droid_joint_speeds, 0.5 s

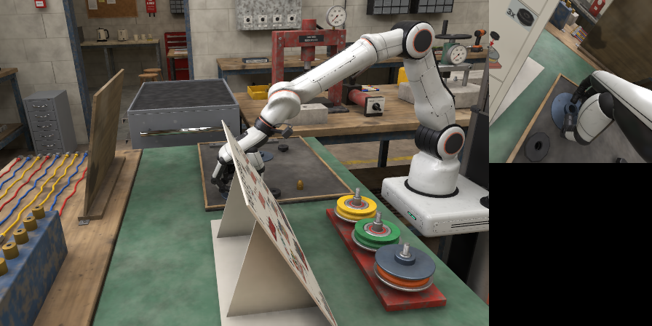R joints -10 21 94 -23 34 13, 740 109 11, 0 0 -100, 100 -3 0, 14, tips 24 41 154, 25 92 155, 9 62 95, -14 58 85, -30 58 77. Torso joints 348. Base. Camera 854 1090 501, -12 -92 -37, -99 14 -3

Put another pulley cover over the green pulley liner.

[0.00, -0.04, -0.04, 0.01, 0.10, -0.06, 1.00, 0.000, 0.000, 0.000, 0.000, 0.000, 0.000, 0.000, 0.002, -0.008, -0.002, 0.004, -0.006, -0.001, 0.002, -0.006, 0.000, 0.000, 0.000, 0.000]
